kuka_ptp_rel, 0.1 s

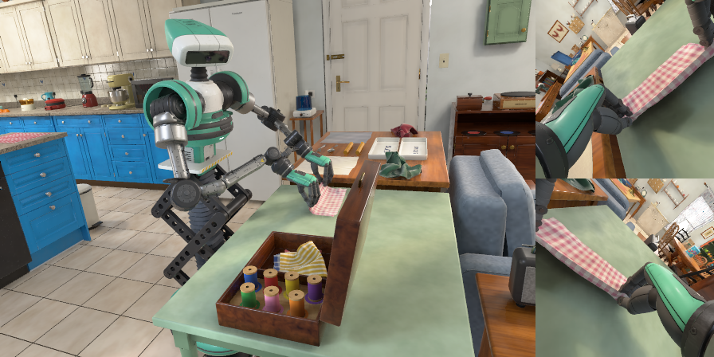R joints 20 25 -44 116 -5 -74 46, 469 -62 40, 16 -1 -99, 98 8 16, 0, tips 14 38 125, 21 50 125, 4 49 125, -13 47 121, -28 49 109. L joints 38 54 -62 121 11 -62 62, 469 143 41, 16 1 -99, -98 14 -16, 0, tips 14 -39 125, 22 -50 126, 3 -51 125, -13 -47 121, -28 -49 110. Torso joints 269. Base. Camera 812 -1269 564, -37 87 -32, 93 36 -9

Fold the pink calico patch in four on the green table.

R: PTP_REL {A1 -1.53, A2 0.60, A3 -0.46, A4 1.36, A5 -1.25, A6 -0.08, A7 0.76}
L: PTP_REL {A1 -1.74, A2 1.06, A3 -0.31, A4 1.93, A5 -2.70, A6 -0.12, A7 1.71}
